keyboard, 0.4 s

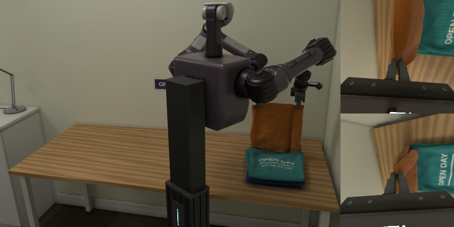R 650 604 1736, 12 91 39, -27 41 -87, 7. L 452 611 1796, 13 91 39, -27 41 -87, 5. Base. Camera 938, -2 33 94, 100 5 0

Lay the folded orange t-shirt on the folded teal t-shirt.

R> a8 f15 s27 x1 L> a8 f14 s27 k1 x5
